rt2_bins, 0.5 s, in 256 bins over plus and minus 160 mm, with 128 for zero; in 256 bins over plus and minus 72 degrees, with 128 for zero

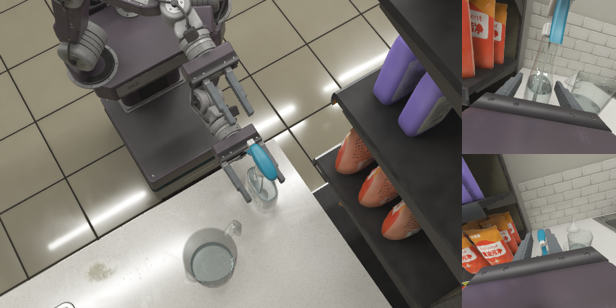R 554 -1 316, 98 -1 -21, -1 -100 0, 32. L 658 -3 116, 100 -1 -3, -1 -100 0, 79. Camera 1000 -265 1398, -33 17 -93, 52 85 -2

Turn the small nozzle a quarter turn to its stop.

0 128 128 128 128 128 128 181 128 128 113 128 128 128 71
